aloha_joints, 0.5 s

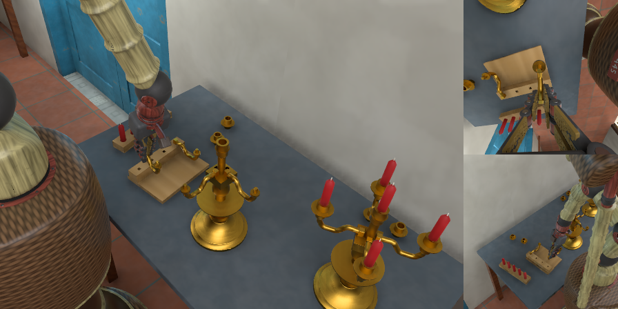R joints 8 -17 78 99 42 28 -133, 365 43 878, 1 32 -95, -100 6 0, 11. Torso joints 297. Base. Camera -22 -741 1700, 48 53 -70, 77 -64 4
[0.139, -0.304, 1.358, 1.733, 0.728, 0.496, -2.322, 0.08, 0.297, 0.000, 0.000, 0.000]

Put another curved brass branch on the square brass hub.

[0.103, -0.167, 0.995, 2.013, 0.598, 0.241, -1.516, 0.00, 0.297, 0.000, 0.000, 0.000]
